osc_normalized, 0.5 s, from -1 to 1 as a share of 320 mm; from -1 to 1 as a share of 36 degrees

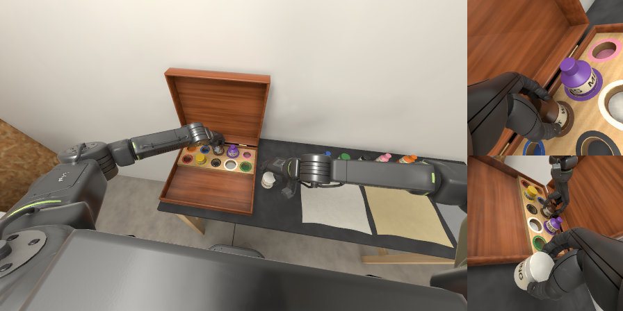R 398 -82 967, 0 0 -100, 67 74 0, 39, tips 13 12 104, 20 64 105, 6 64 105, -9 36 47, -18 35 43. L 561 144 894, -1 0 -100, -94 35 0, 31, tips 13 -17 104, 20 -60 105, 5 -60 105, -9 -36 47, -18 -35 43. Base. Head 8 55. Camera 126 10 1479, 56 8 -82, 14 -99 0

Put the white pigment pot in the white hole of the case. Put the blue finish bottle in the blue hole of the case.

[0.000, 0.000, 0.000, 0.000, 0.000, 0.000, 0.39, 0.000, 0.000, 0.000, 0.000, 0.000, 0.000, 0.000, 0.000, 0.000, 0.000, 0.000, 0.000, 0.000, 0.000, 0.000, -0.001, 0.000, -0.001, 0.000, 0.000, 0.000, 0.10, -0.003, 0.067, 0.013, 0.002, -0.042, 0.006, 0.000, -0.039, 0.010, 0.000, 0.000, 0.000, 0.000, 0.000, 0.000, 0.000, 0.000, 0.000, 0.000, 0.000]
